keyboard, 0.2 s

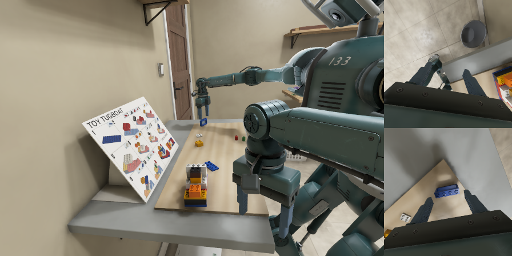R 52 329 1190, 0 100 0, 56 0 83, 76. L 120 309 309, 0 100 -1, -69 1 72, 76. Base. Camera 401, -2 32 95, 100 7 0

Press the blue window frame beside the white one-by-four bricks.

-
